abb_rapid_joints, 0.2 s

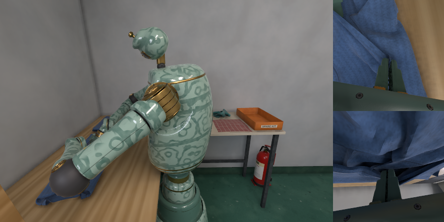R joints 66 38 -94 101 40 -42 56, 520 -64 847, 52 48 -70, -68 73 -1, 1. L joints 64 35 -84 100 -130 68 -75, 448 62 838, 7 -41 -91, -86 44 -27, 4. Torso joints 345. Base. Camera 34 728 1357, 2 -95 -31, -100 -1 -4
T_ROB_R: MoveAbsJ [66.0,37.6,-93.7,101.3,39.6,-41.6,56.1], vmax, fine, tool0;
T_ROB_R: g_MoveTo 1.2;
T_ROB_L: MoveAbsJ [64.3,34.7,-84.2,100.0,-130.1,68.3,-75.1], vmax, fine, tool0;
T_ROB_L: g_MoveTo 3.7;
Set_torso [344.6];
Set_base [0.0,0.0,0.0];

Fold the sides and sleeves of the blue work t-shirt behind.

T_ROB_R: MoveAbsJ [66.0,37.7,-93.7,101.3,39.6,-41.7,56.2], vmax, fine, tool0;
T_ROB_R: g_MoveTo 0.0;
T_ROB_L: MoveAbsJ [64.3,34.8,-84.4,99.9,-130.3,68.6,-75.0], vmax, fine, tool0;
T_ROB_L: g_MoveTo 5.0;
Set_base [-0.1,0.1,0.0];
